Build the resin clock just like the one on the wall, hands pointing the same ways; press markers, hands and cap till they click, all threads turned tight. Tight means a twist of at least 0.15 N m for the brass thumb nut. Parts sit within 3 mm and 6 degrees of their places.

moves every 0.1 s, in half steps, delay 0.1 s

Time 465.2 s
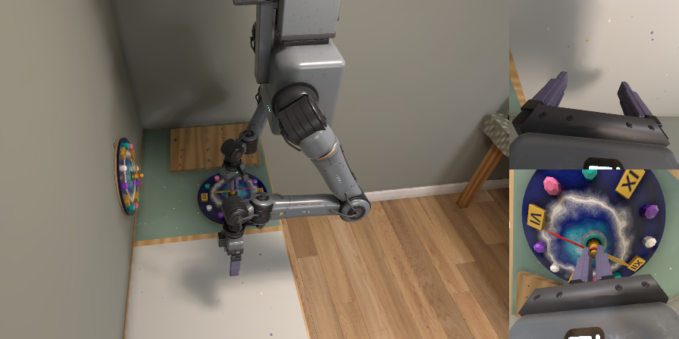C546 R484794510499600500430500428012e523732589 L486770409494598481522482404094e579723434

R501506504
hold
hold
R499506506
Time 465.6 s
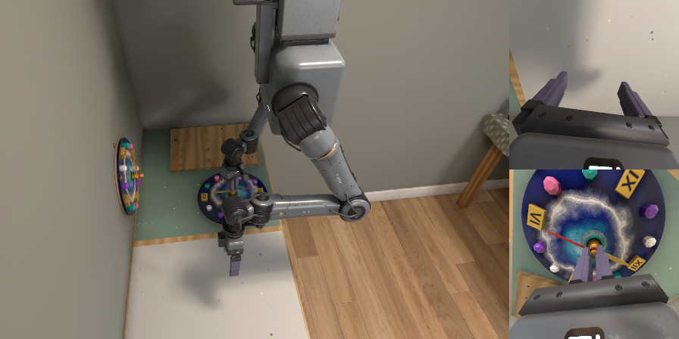C546 R484794510499600500430499428012e524732589 L486770409494598481522482404094e579723434

R500506507
hold
R500506510
R501506512
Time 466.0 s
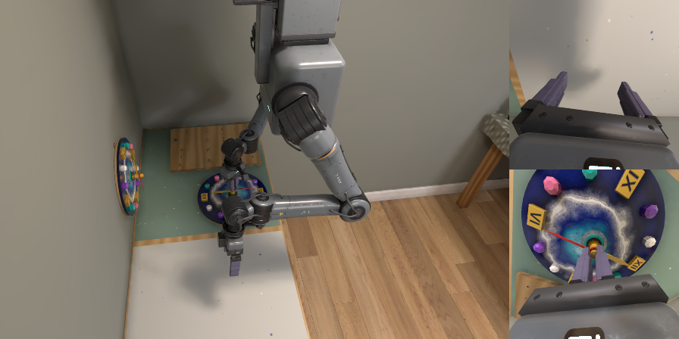C546 R484794510499600499430499428012e524732589 L486770409494598481522482404094e579723434

R502508513
R504508515
R506508518
hold
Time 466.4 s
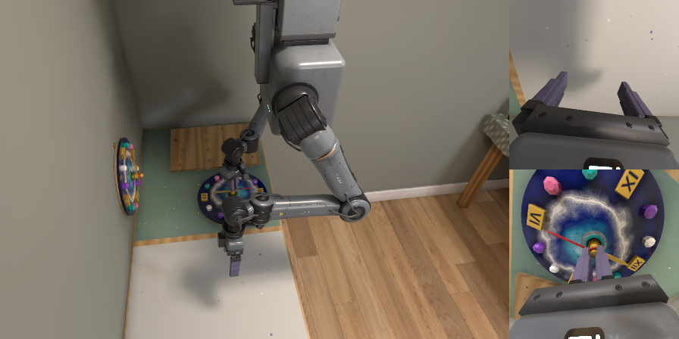C546 R484794510498600498431498428012e525732590 L486770409494598480522482404094e579723434

R501500504500500500500
hold
hold
hold
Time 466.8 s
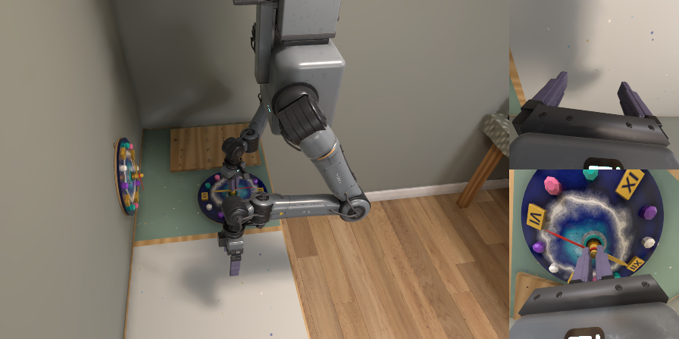C546 R484794511498600498431497428012e526731590 L486770409494598481522482404094e579723434

hold
R500506500
R500512500
R501516502
R501518502
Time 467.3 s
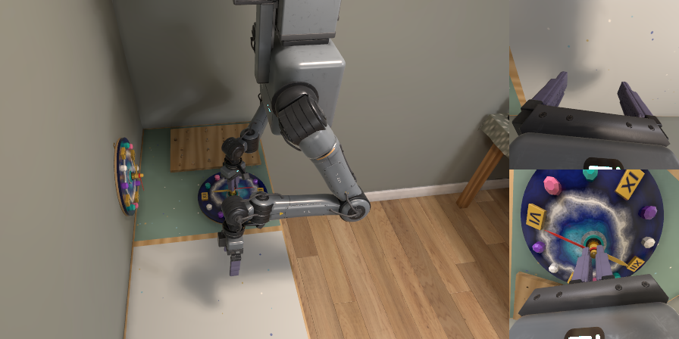C546 R484794511498600498430497428012e526731590 L486770409494598481522482404094e579722434

hold
hold
R500508500
R502500499
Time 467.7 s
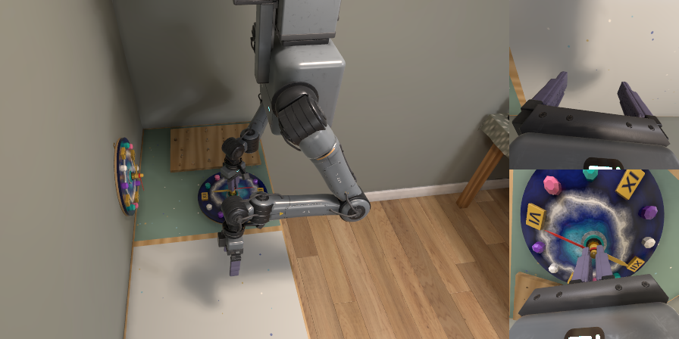C546 R484794511498600498431497428012e526731590 L486770409494598481522482404094e579722434

hold
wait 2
R500498500500500500516
hold
hold
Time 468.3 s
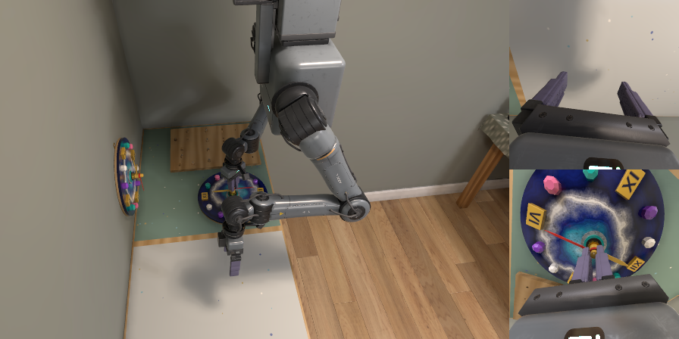C546 R484794511498600499431498428012e525731590 L486770409494598481522482404094e579723434

hold
hold
R500500500
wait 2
R500486500
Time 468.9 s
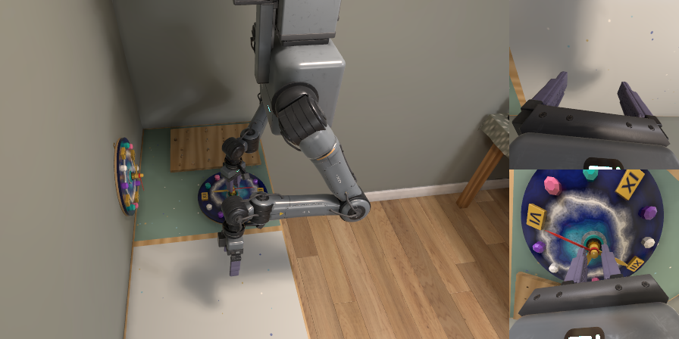C546 R484794511498600498431497428028e525731590 L486770409494598481522482404094e579723434

R497468502
R489444518
R480430540500500500531
R466436568
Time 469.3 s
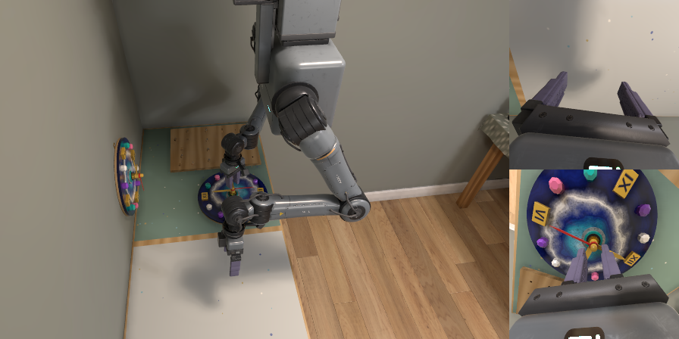C546 R483787513498600498431497428028e522731594 L486770409494598481522482404094e579723434

R456454588
R451468601
R449478605
R447482607
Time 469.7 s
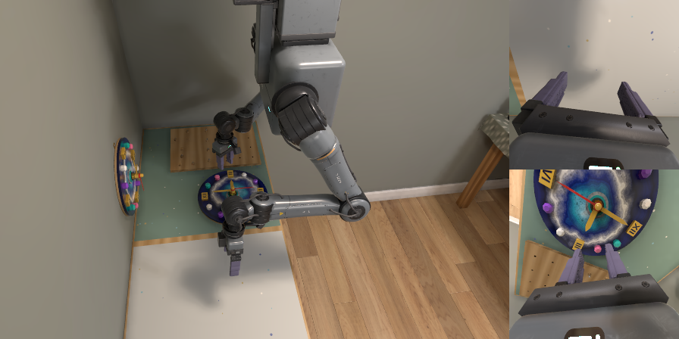C546 R474776530498600498431497428048e529727600 L486770409494598481522482404094e579723434

R446484605
R447484602
R452486596
R467492572
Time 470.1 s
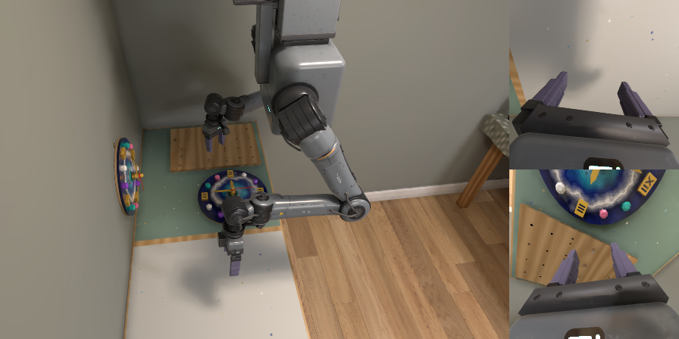C546 R463771553498600497431497428059e539727595 L486770409494598481522482404094e579723434

R479496546
R488498521
R496500508
hold
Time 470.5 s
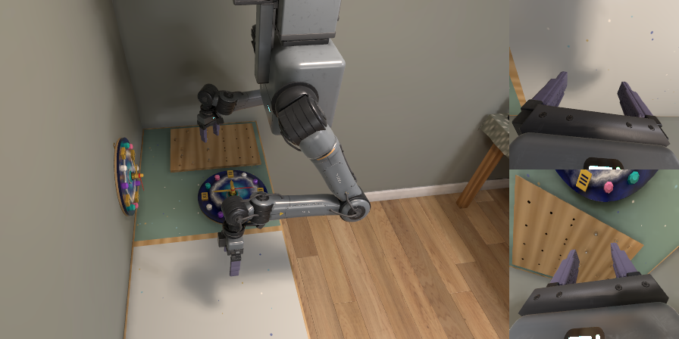C546 R457770564498600498431497428059e539728591 L486770409494598481522482404094e579723434

hold
hold
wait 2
R499502498
hold
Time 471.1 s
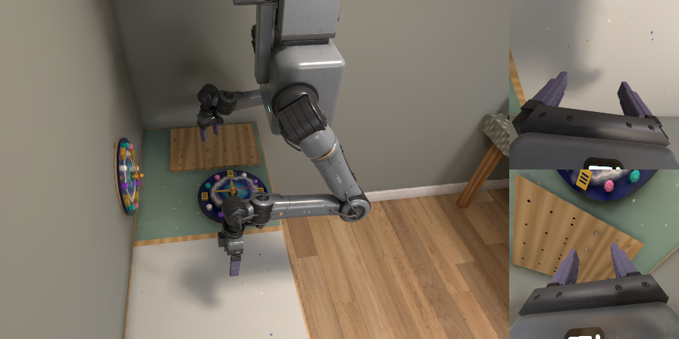C546 R458770564498600498431497428059e539728592 L486770409494598481522482404094e579723434

hold
hold
hold
hold
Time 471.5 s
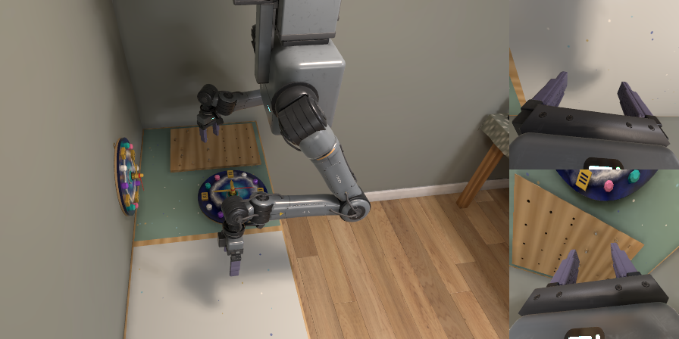C546 R457770564498600498431497428059e539728592 L486770409494598481522482404094e579723434

hold
hold
hold
hold
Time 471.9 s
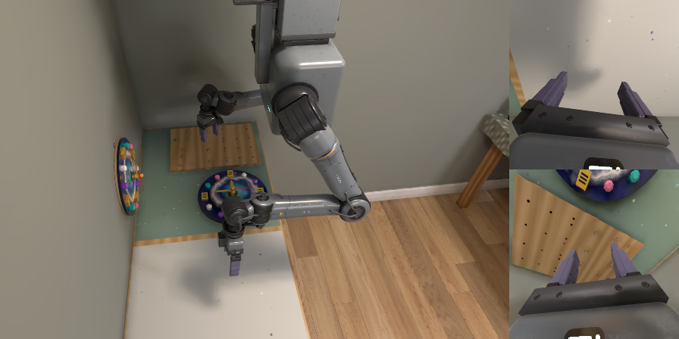C546 R457770564498600498431497428059e539728592 L486770409494598481522482404094e579723434

done
